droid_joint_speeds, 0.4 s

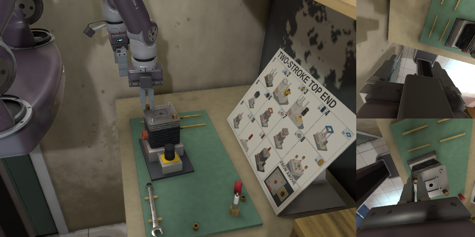R joints -42 34 34 84 0 28 137, 363 84 176, 0 0 -100, 100 -8 0, 12. L joints 18 10 37 122 0 11 -12, 301 267 220, 0 0 -100, 9 -100 0, 94. Torso joints 860. Base. Camera 291 -697 677, 17 80 -58, 98 -21 0

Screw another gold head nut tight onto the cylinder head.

[0.01, 0.00, 0.00, 0.00, 0.00, -0.01, 0.83, 0.92, 0.00, 0.00, 0.00, 0.00, 0.00, 0.00, 0.00, 0.00, 0.000, 0.000, 0.000, 0.000]
